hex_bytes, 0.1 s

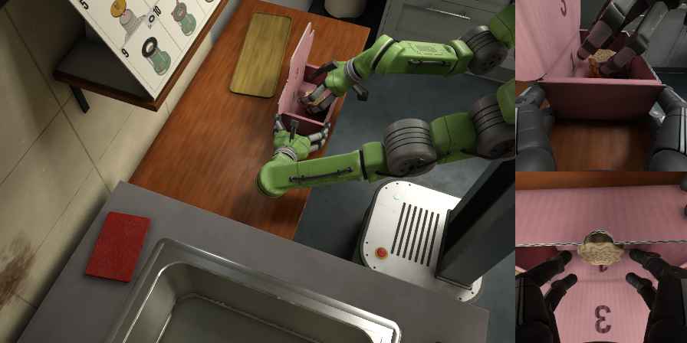R 150 947 840, -58 78 24, -37 0 -93, 74, tips 18 -45 147, 18 45 147, -18 44 147, -18 -44 147. L 126 982 759, 34 31 89, 93 0 -36, 114, tips 18 66 147, 18 -64 147, -18 -65 148, -18 65 148. Base. Camera 1831, 0 85 53, 100 0 0

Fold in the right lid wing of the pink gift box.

7DB7F57C780080080069A80080080080080080080080080080080080080080080080080080036B800800800800800800800800800800800800800800800
